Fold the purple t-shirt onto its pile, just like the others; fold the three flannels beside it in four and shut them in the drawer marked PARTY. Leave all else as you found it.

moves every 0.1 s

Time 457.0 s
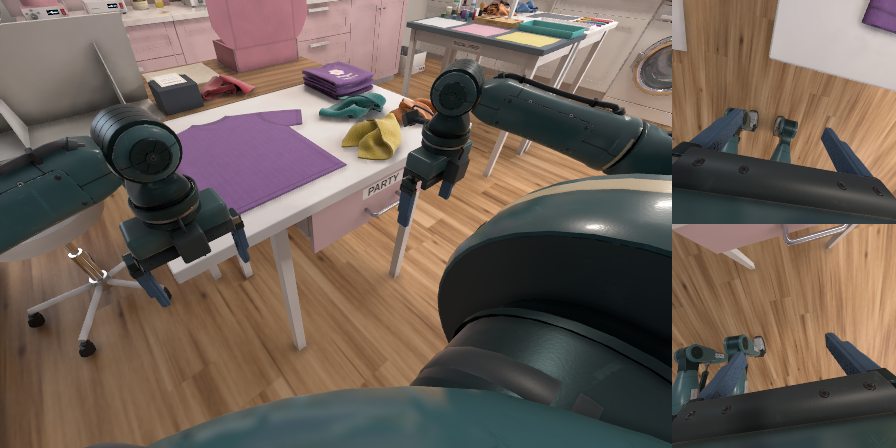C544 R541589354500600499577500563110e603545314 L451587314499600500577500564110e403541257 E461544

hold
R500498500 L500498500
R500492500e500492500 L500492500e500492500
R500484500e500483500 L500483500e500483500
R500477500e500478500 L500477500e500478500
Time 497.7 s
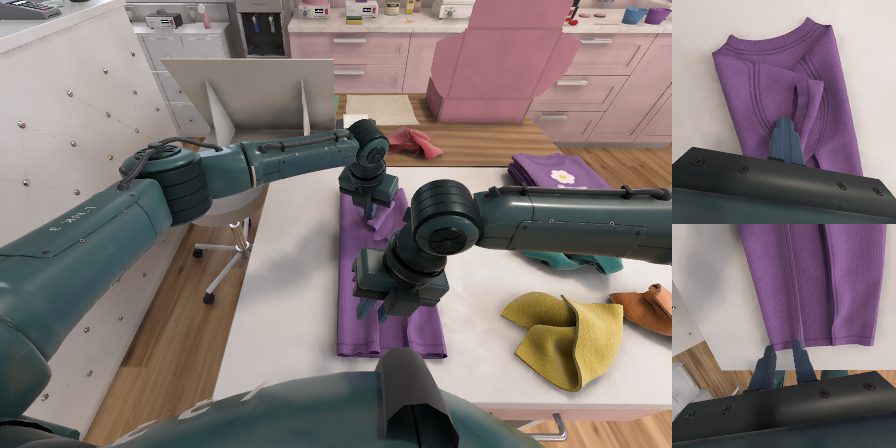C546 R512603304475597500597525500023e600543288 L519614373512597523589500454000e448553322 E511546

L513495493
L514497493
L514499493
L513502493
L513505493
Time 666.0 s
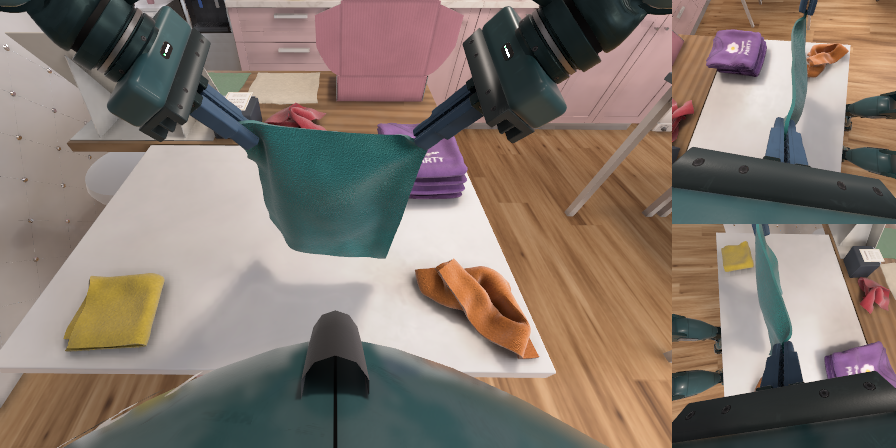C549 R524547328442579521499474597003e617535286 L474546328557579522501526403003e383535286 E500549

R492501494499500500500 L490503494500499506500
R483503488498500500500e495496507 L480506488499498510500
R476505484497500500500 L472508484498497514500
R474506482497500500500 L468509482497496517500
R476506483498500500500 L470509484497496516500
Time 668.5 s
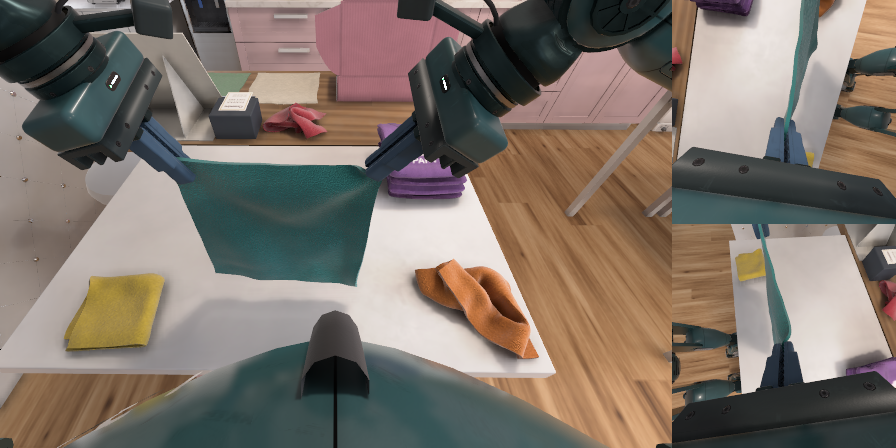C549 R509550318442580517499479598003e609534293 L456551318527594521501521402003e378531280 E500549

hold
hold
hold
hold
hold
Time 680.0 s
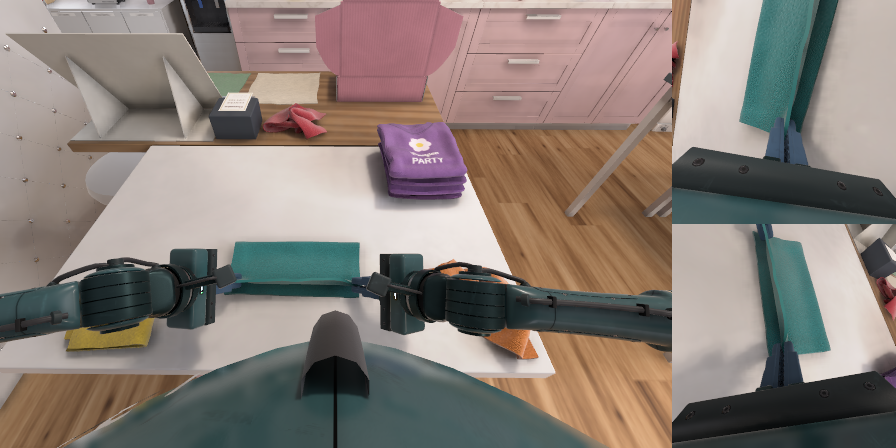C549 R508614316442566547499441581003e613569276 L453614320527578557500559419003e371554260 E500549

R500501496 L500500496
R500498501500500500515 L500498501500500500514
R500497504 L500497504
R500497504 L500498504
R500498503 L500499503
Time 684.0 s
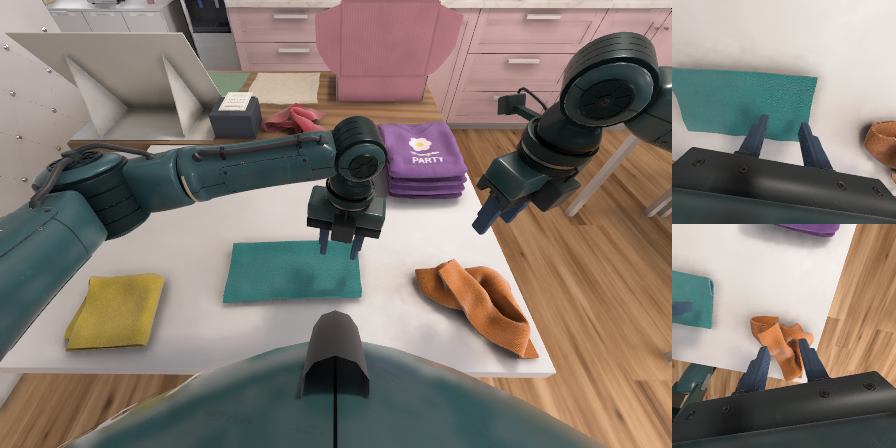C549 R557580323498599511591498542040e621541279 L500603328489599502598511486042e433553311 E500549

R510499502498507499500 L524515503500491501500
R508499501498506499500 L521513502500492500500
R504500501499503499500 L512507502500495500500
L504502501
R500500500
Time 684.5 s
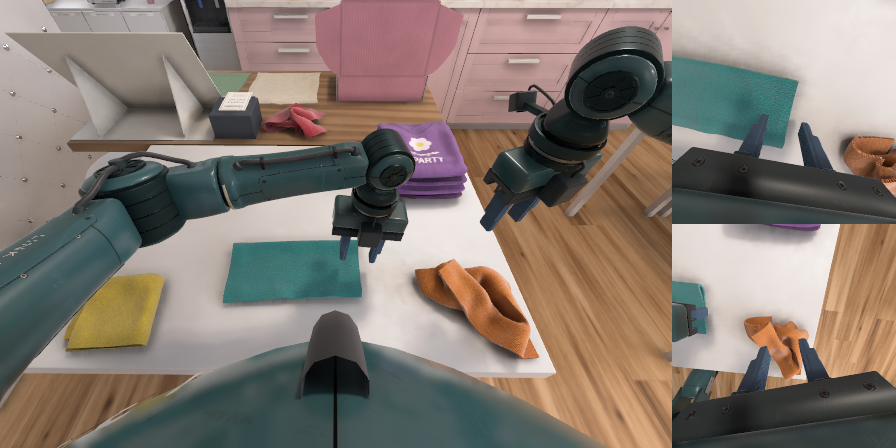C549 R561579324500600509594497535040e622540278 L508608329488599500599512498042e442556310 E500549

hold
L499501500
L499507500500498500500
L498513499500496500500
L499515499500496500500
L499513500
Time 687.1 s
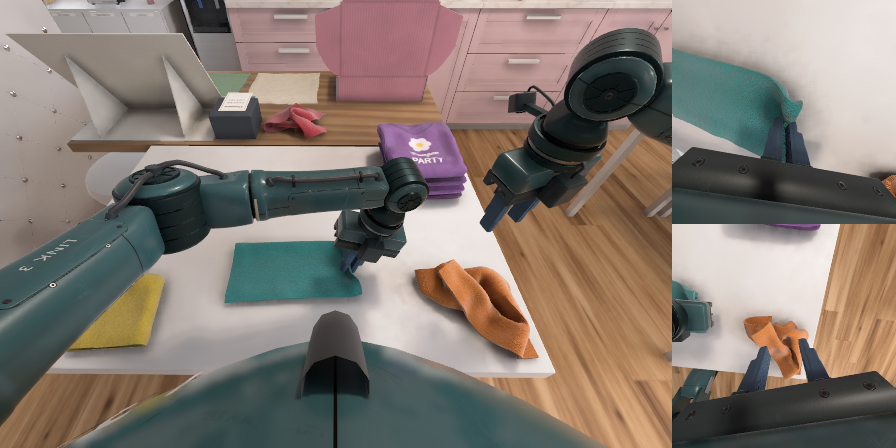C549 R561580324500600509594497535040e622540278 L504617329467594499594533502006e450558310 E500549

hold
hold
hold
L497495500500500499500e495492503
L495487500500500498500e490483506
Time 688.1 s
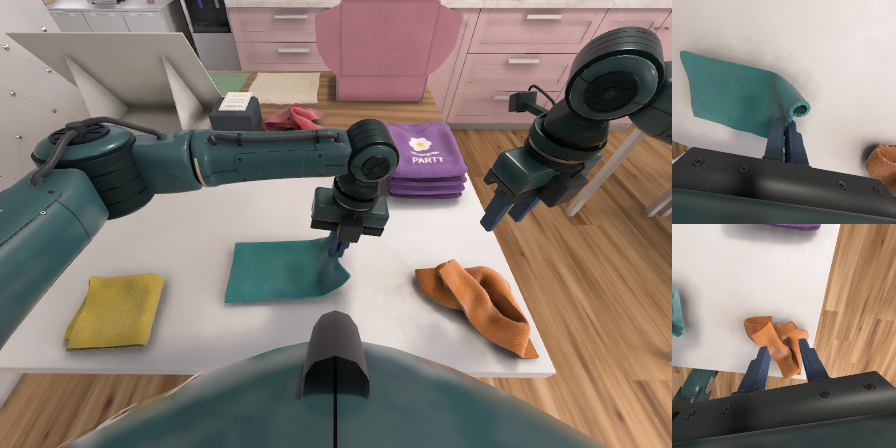C549 R561580324500600509594497535040e622540278 L497603328482598500598518502004e436546312 E500549

L480478500500499484500
L478484499500499484500
L478489499500500484500
L478493499500500484500
L478495500500500485500e458512478
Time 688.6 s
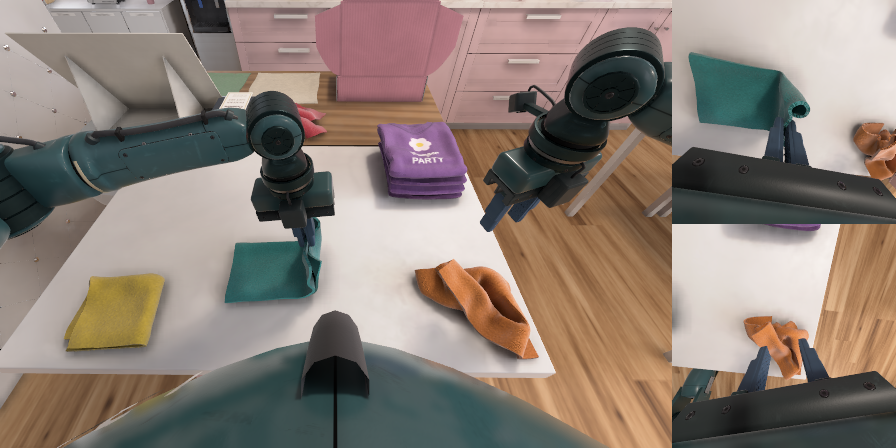C549 R561580324500600509594497535040e622540278 L485596328512599500599488503004e410547305 E500549

L481497500500500488500
L485498500500500490500
L492499500500500494500
L497500500
hold
hold
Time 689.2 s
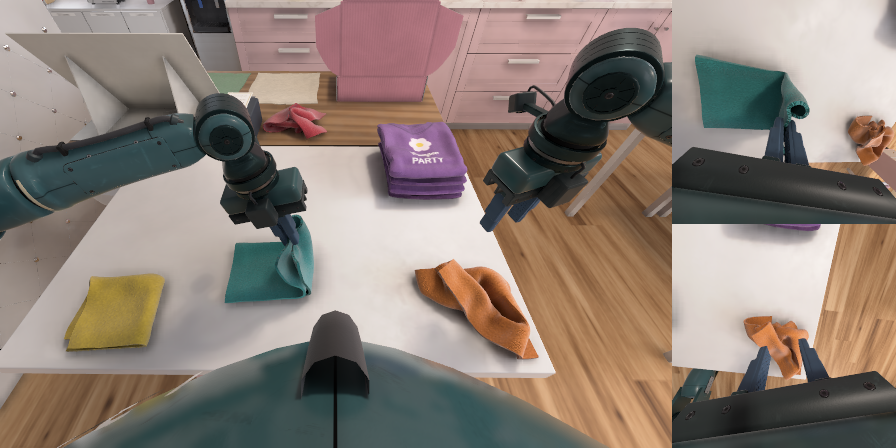C549 R561580324500600509594497535040e622540278 L480595328524597500597476503004e399551298 E500549

hold
hold
L494502500500500496500
L488503500500500493500
L483504500500500490500
L481505499500500489500
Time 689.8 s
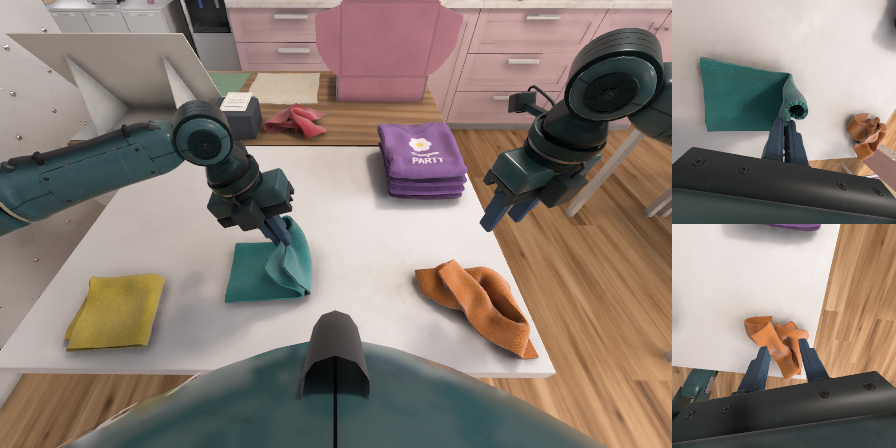C549 R561580324500600509594497535040e622540278 L476596328533595500594467502004e392552292 E500549

L480507499500500487500
L479510499500500486500
L477512500501500486500
L477514501501499486500
L480516500500499487500
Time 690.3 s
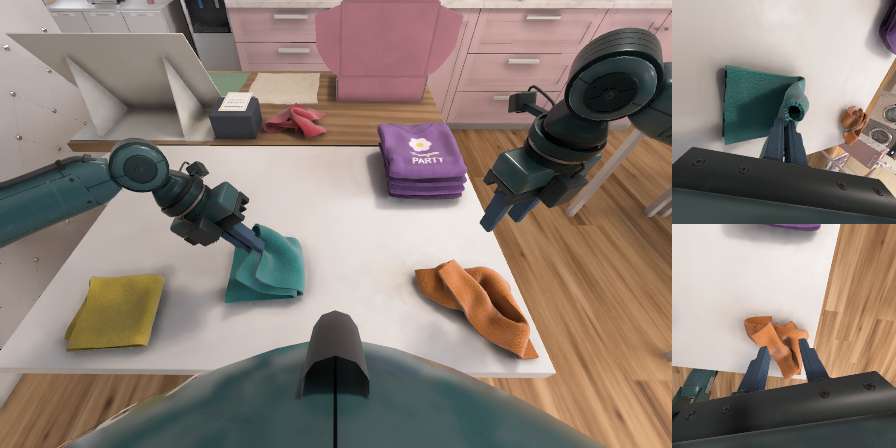C549 R561580324500600509594497535040e622540278 L464602328555583501583445502004e379556275 E500549

L482517500500500487500
L484516500500500487500
L486515500500500487500
L488514500501500489500
L491511500501500492500
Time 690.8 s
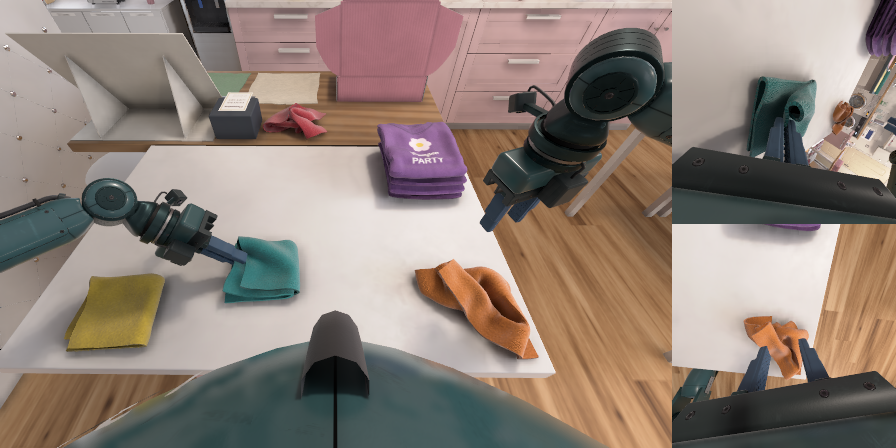C549 R561580324500600509594497535040e622540278 L456610327572570501570428502003e375559265 E500549

L495506500
L498502500500500499500
hold
hold
L501498500500500500510
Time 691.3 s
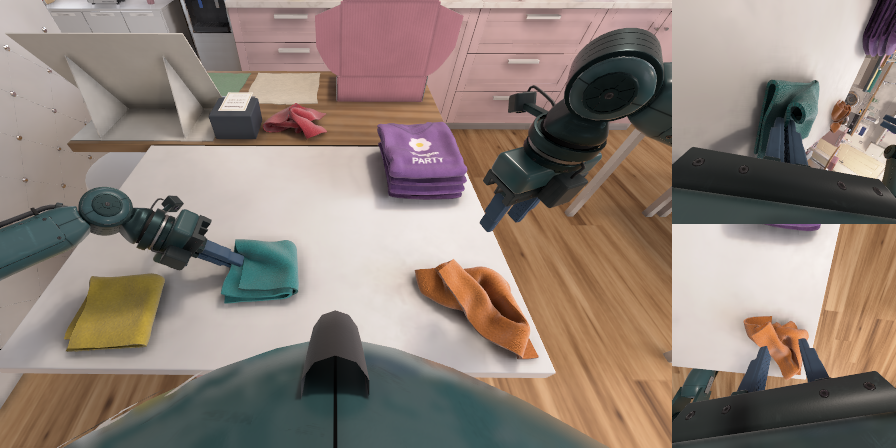C549 R561580324500600509594497535040e622540278 L454612327575566502566425501003e374560264 E500549

L503497500500500500517
L503497500
L503497500
hold
L499498500
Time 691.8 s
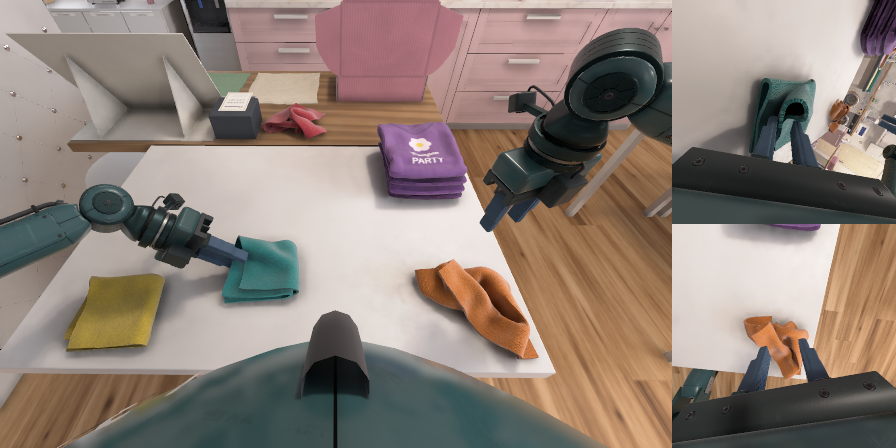C549 R561580324500600509594497535040e622540278 L455611327575566502566425501020e375559264 E500549

L489494499
L479489499500500500504
L478486500500500503500
L482484500500500507511
L488482500500501513500
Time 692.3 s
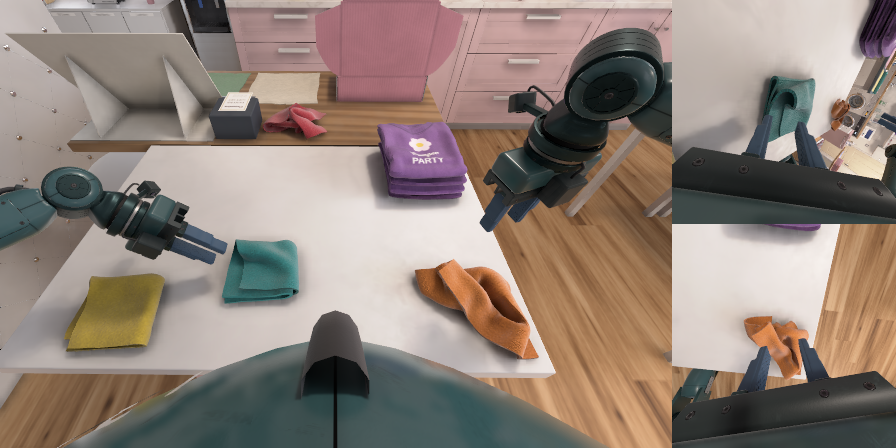C549 R561580324500600509594497535040e622540278 L446604327570571502571430501033e372554261 E500549

L494482500499502516507
L497485501499501516500e502490512
L499488501500501513500e502491511
L499493500500500507500
L500498500
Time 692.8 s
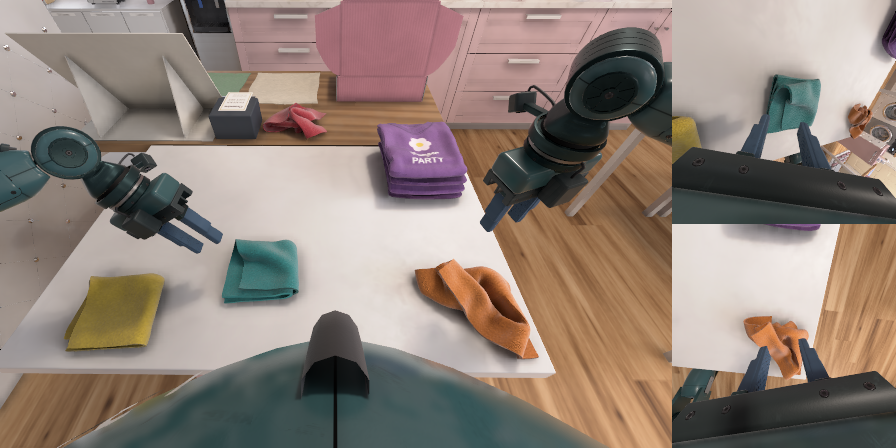C549 R561580324500600509594497535040e622540278 L444597327553585501585447501039e372549266 E500549

hold
L500500500500501500500
L500500500
hold
L501500500500499501500
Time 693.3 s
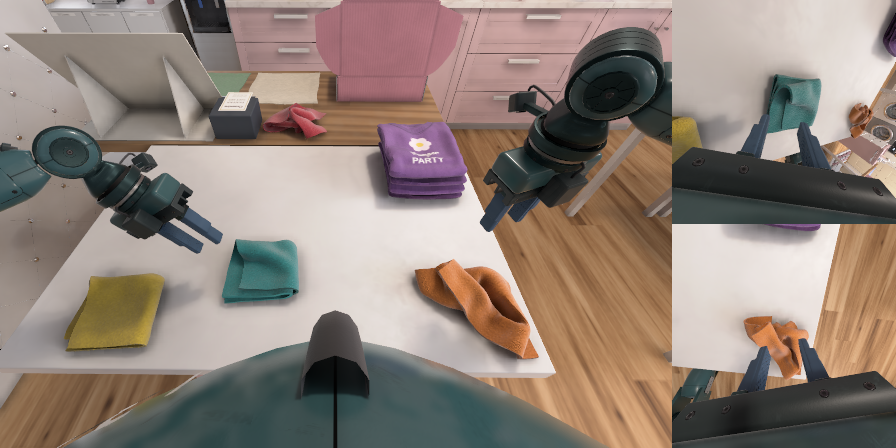C549 R561580324500600509594497535040e622540278 L444597327553585500585447501039e372550266 E500549

L504500497499497503500
L507501495498494505500
L510501493498492507500
L511502492497490509500
L511504491497489510500
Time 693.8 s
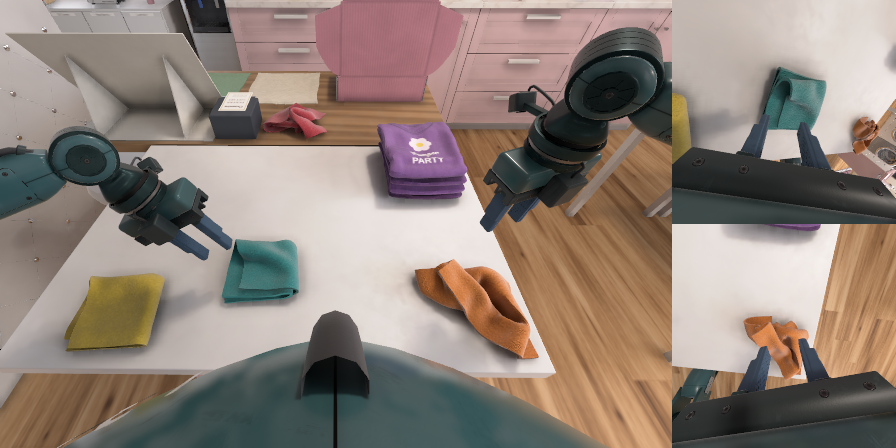C549 R561580324500600509594497535040e622540278 L449598324541591503590459515039e373550268 E500549

L511506491497488511500
L512507490496487512500
L511507490496486512500
L510509490496486512500
L509511490496487511497
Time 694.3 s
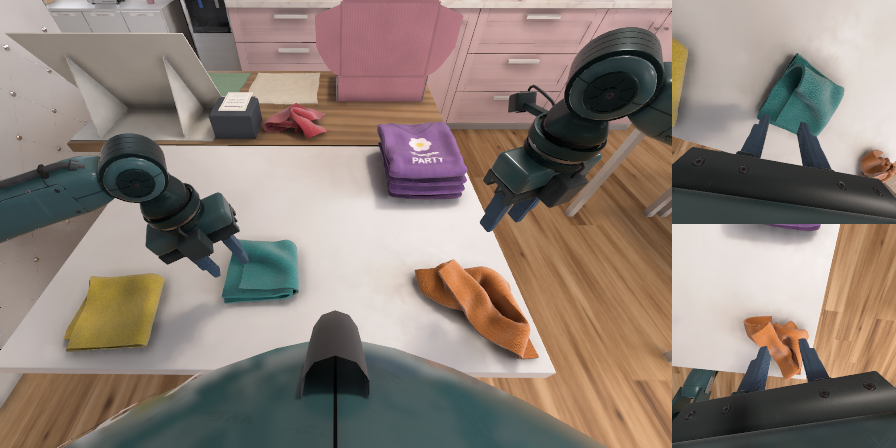C549 R561580324500600509594497535040e622540278 L455602319520598505590480540039e379552277 E500549

L508513491497488510500
L507515493497489510500
L506515494497491508500
L504513495498493506500
L502507497499496504500
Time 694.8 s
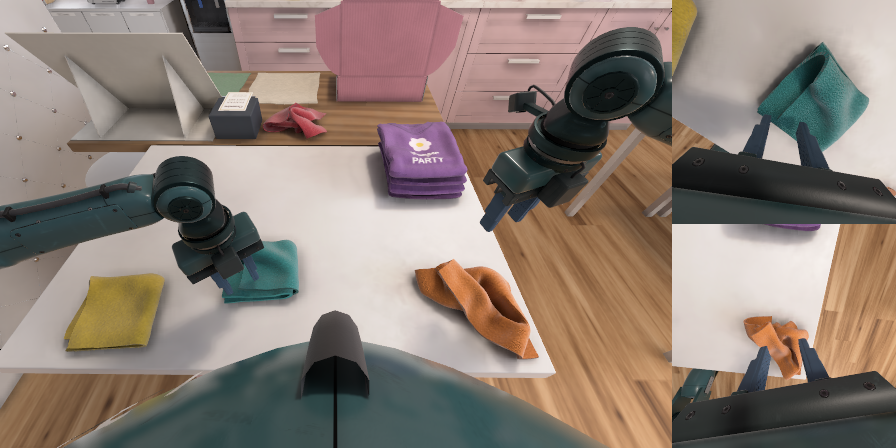C549 R561580324500600509594497535040e622540278 L458609315504600502583495555036e386557285 E500549

hold
L500500500
hold
L500501499
L500505499
L500509500
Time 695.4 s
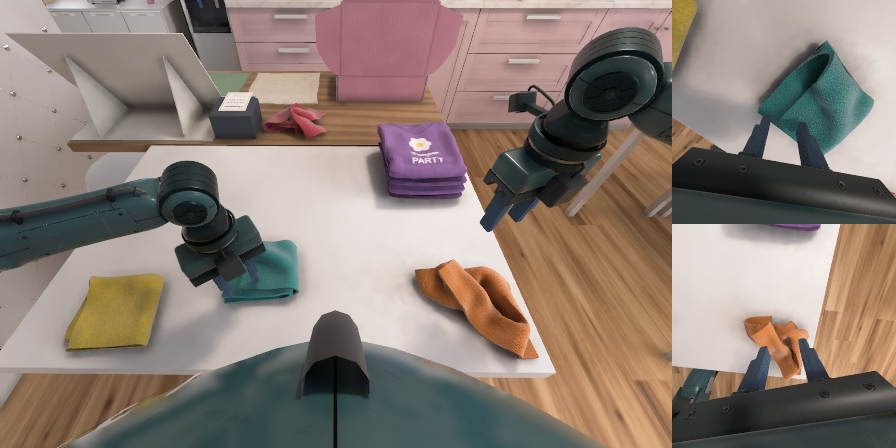C549 R561580324500600509594497535040e622540278 L458611315503600502583496556036e387557285 E500549

L500510501
L501507500500500500495
L501504500
L502501501501500499493
L502500502
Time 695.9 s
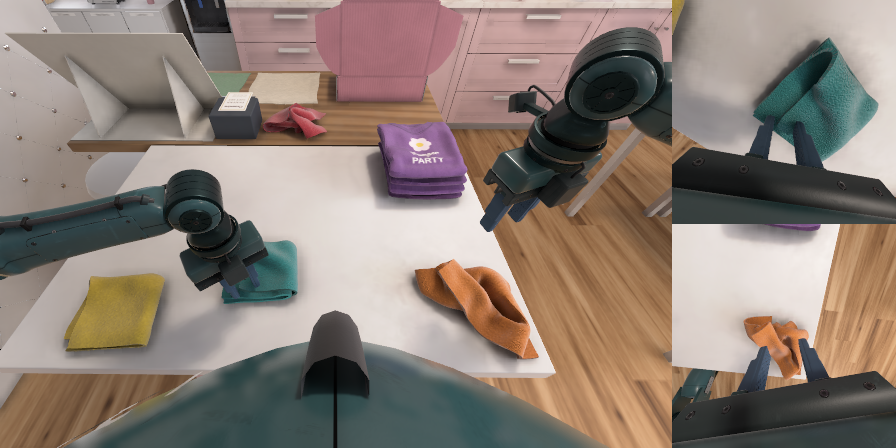C549 R561580324500600509594497535040e622540278 L458614316504600502583495556027e387559285 E500549

L502500502500500499495
L503500502500500499500
L503500502501500499495
L502500502
L502500501501500499491
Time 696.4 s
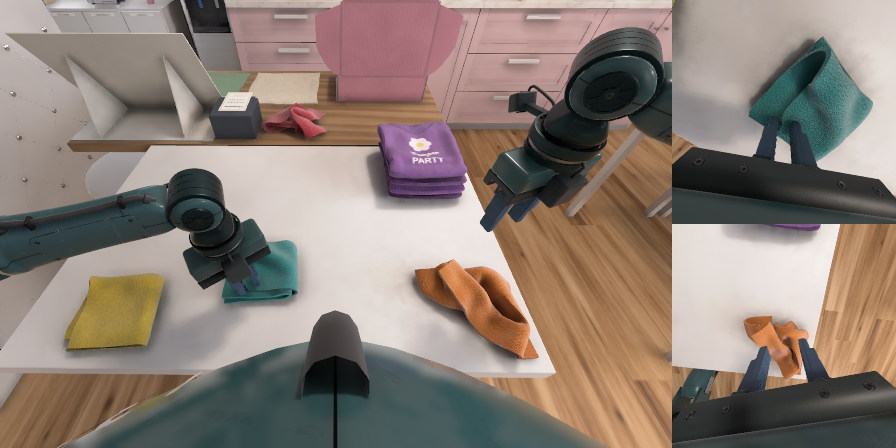C549 R561580324500600509594497535040e622540278 L460614317506600504583493556013e388559285 E500549

L504500503503500496491
L505500503504500494495
L503500502
L501500501501500498500
hold
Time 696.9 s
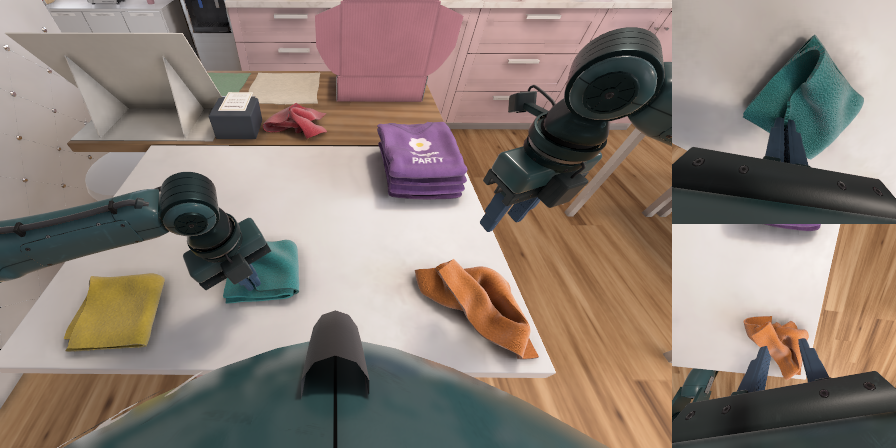C549 R561580324500600509594497535040e622540278 L461613318512599508582486555003e386559283 E500549

hold
hold
L499497499500500497500
L497493498500500493500
L496491497500500489500
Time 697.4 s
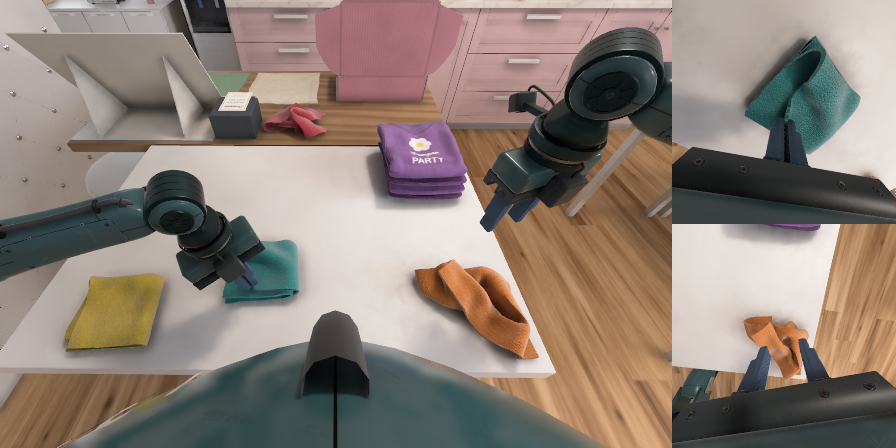C549 R561580324500600509594497535040e622540278 L461612317517598508581482555003e384558281 E500549

L495492496500500487500
L493495496501500486500
L492497495503500485500
L492499495504500485500
L492500496504500485500
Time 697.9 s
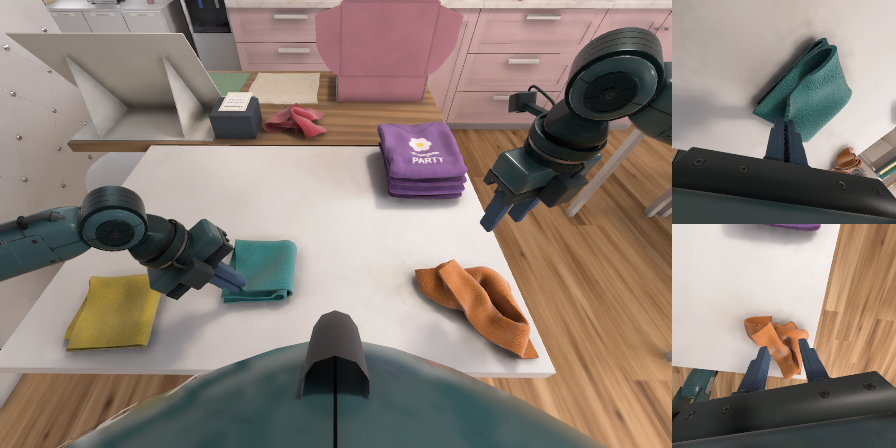C549 R561580324500600509594497535040e622540278 L457610315544589512573457553003e373554265 E500549

L494501497504501485500
L494502498504501487500
L495504499503501489500
L496505500502500491500
L498503500501500495500
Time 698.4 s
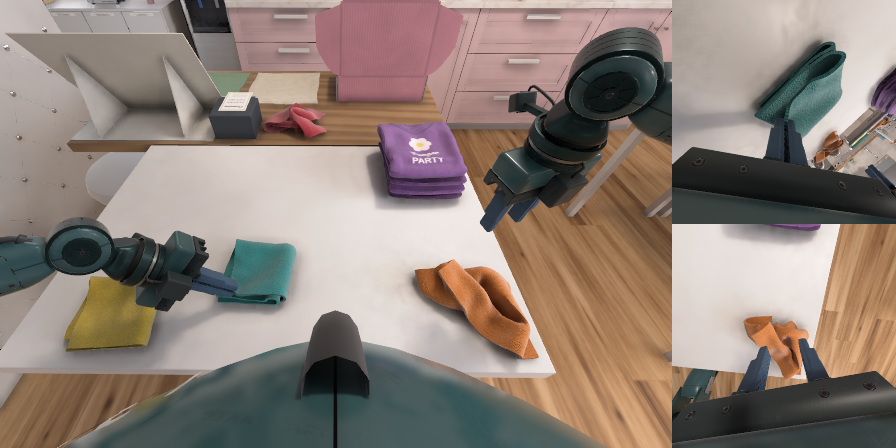C549 R561580324500600509594497535040e622540278 L454611314562577516562440549003e368550254 E500549

L499501500501500498500
hold
hold
L502499500500500500508
L503498501500500500515
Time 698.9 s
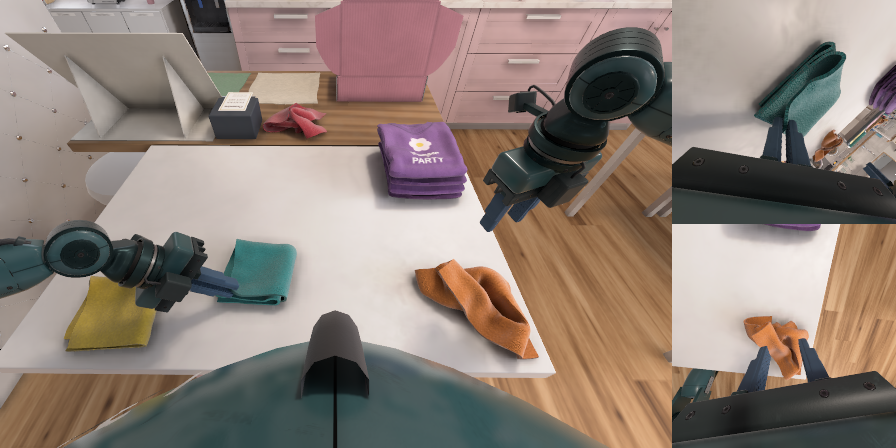C549 R561580324500600509594497535040e622540278 L454611314563576516562439549012e368550254 E500549

L503498502
L502498502
hold
hold
hold
R498501499500501500500 L491493498
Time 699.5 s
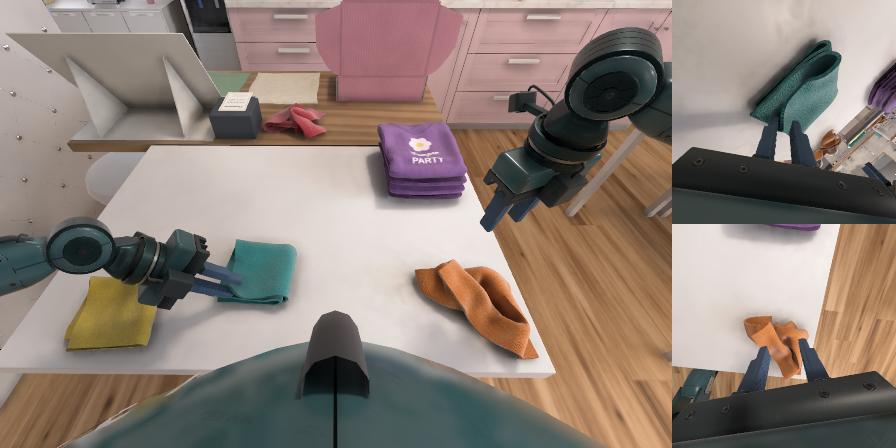C549 R561580324500600509594497535040e622540278 L455610314563576516562439549018e369551255 E500549

R497502499500502500500 L483487496
R496502498499502500500 L485485496500501501500
R496502498499502500500 L491486498501503501504
R496502499499502500500 L496488500503506501500
R496502499500502500500 L500489501505509502508
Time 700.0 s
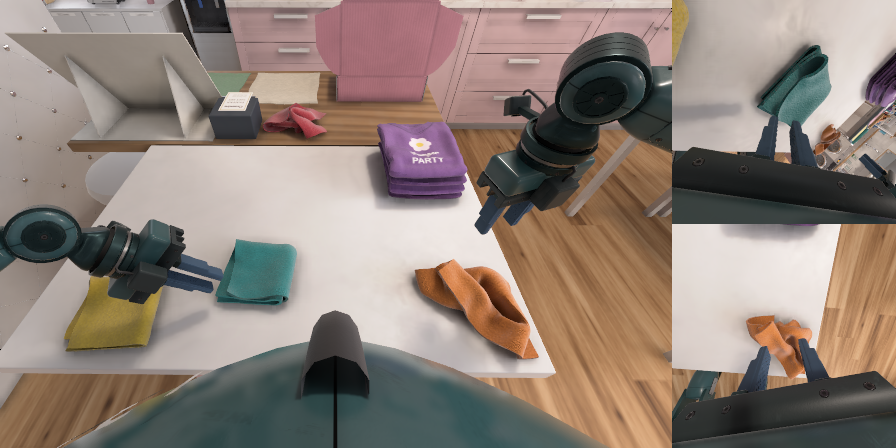C549 R559581323500600507595497531040e621541279 L449603313562577515565438545018e366545250 E500549

R497502499500502500500 L502490503506510503500
R497502498499502500500 L504491504506511503512
R496502498499502501500 L505492505506512503500
R496502499499502501500 L505491506507512503505
R497502499499502500500 L506491506507512504500e504501514
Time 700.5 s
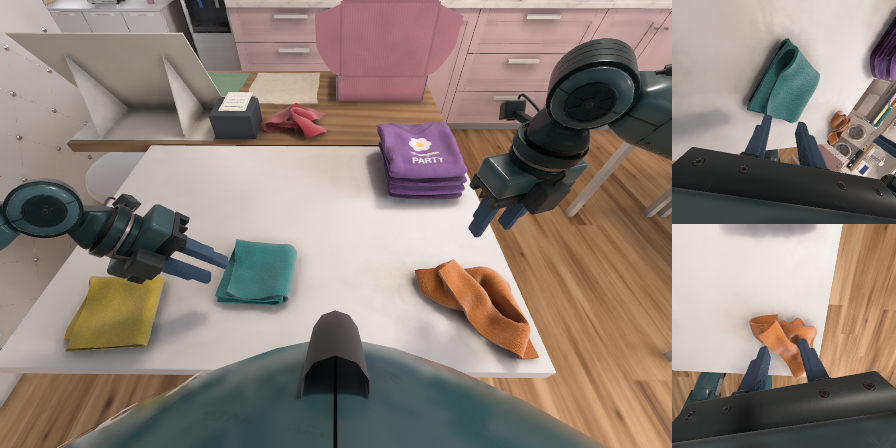C549 R557582322500600507596498528040e620542281 L451599315561579512575439525034e368546254 E500549

R497502499500502500500 L507492506507513504504
R496503499500503500500 L507491506507514504500
R496503498499503500500 L507490505507514503500
R496503498499502500500 L508489505510513500500
R496504499499502500500 L508489503511512497504
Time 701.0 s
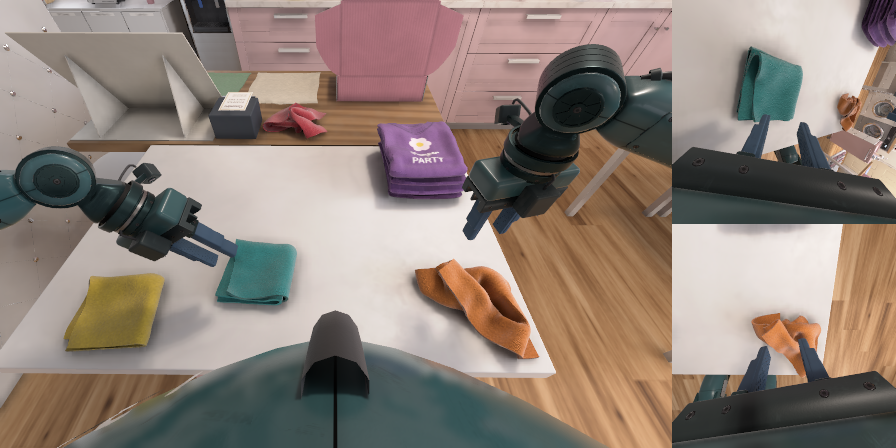C549 R555583322500600505597499523040e619542282 L455593318559581508581442493039e370548261 E500549

R496504498499502500500 L508488502512512496500
R496504498500502500500 L508486502513512495500
R496504499500502500500 L509486502513512494500
R496505499499502500500 L510486502512512494503
R496505499499502500500 L510487502512512494500
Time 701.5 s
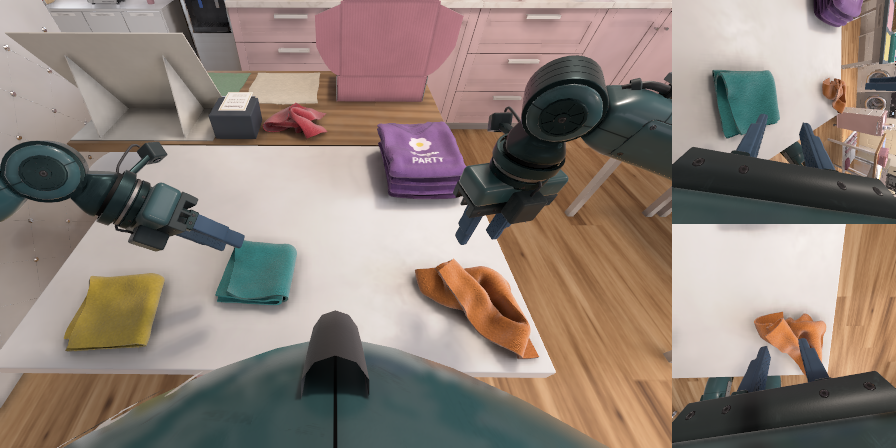C549 R553585321501600504598499519040e618544284 L460585319568572511570440461046e370548260 E500549

R497505499500502501500 L510487502513512494500
R497504498500502501500 L510488502513512494500
R497504498499502500500 L511489502513512494503
R496505499499502500500 L511489502513513494500
R496505499499503500500 L511490501513512495500
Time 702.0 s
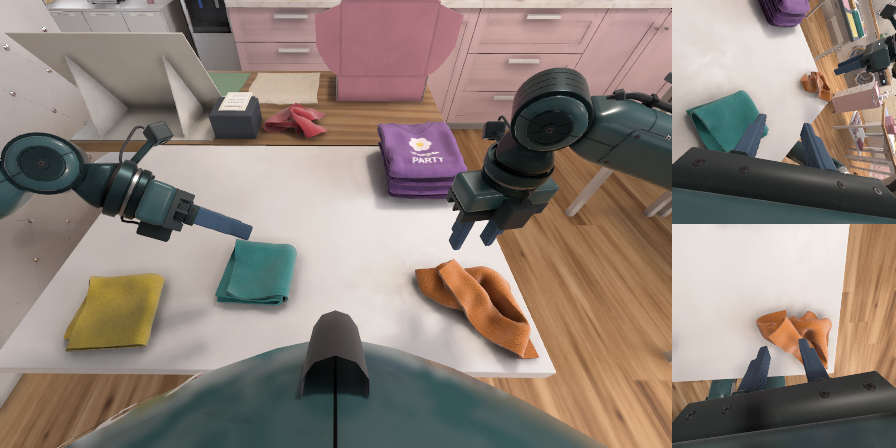C549 R551588320500600503599499515040e617545284 L465579320578562510551447433049e370550261 E500549

R497505499e498500502 L511492501513511495500
R497504499500502500500e500497501 L511494501514510494500
R497504499e499500501 L511495502515509494500
R497504499499501500500 L511495501515508495500
R497504499499502500500 L511495501514507495500
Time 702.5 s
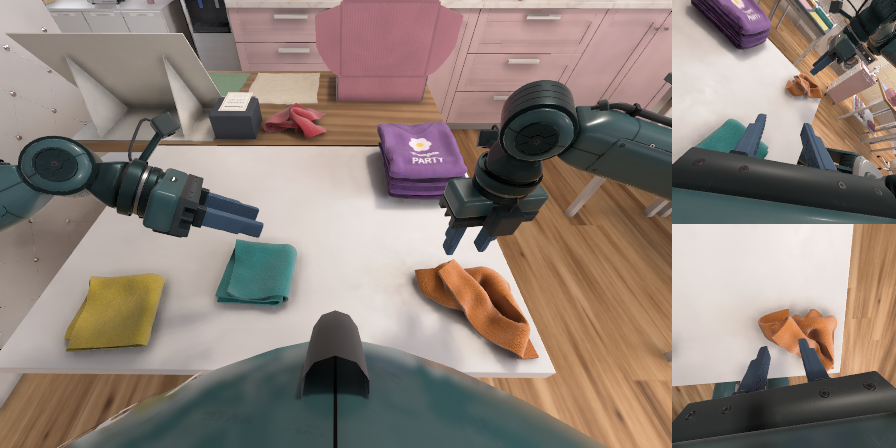C549 R549591319500600502599500512040e616545285 L472576321585551510532464412049e372553263 E500549

R498504499 L511496501514507495500
R498504499500501500500 L510496501514507495500
R498504499 L510496501513506495500
R498504499499501501500 L510497501512506495500
R498503499499502501500 L510497501512506495500
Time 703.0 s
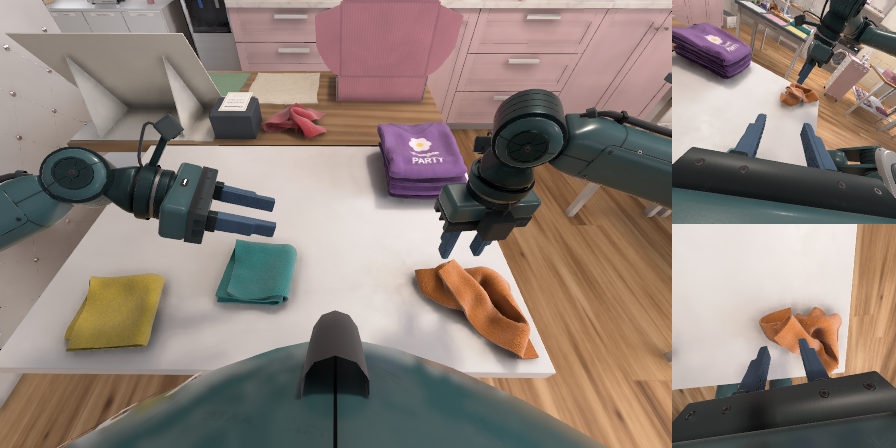C549 R548593319500600501600500509040e615547286 L477574322591540510517485403049e374559264 E500549

R498503499 L510498501512506496500
R498503499500501500500 L510497500511505496500
R498503499 L509498500510505496500e504507503
R498503500500501500500 L508499500510505496500
R498503500 L507499501509504497500
